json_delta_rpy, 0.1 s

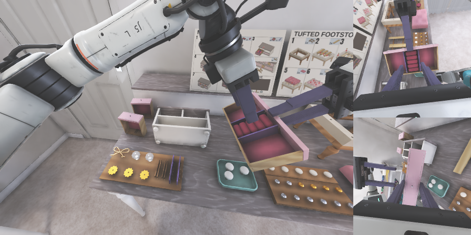R 401 -281 264, 0 82 -58, 0 -58 -82, 49. L 401 -181 297, 1 -57 -82, -100 0 -1, 60. Base. Head 0 42. Camera 154 0 489, 74 0 -67, 0 -100 0

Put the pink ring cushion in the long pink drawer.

{"right": {"position": {"x": 5.0, "y": 9.8, "z": 1.1}, "rotation": {"roll": -2.2, "pitch": 2.7, "yaw": -2.3}, "grip": 0.31}, "left": {"position": {"x": 0.1, "y": 13.7, "z": 4.6}, "rotation": {"roll": 2.0, "pitch": 1.7, "yaw": 2.8}}}
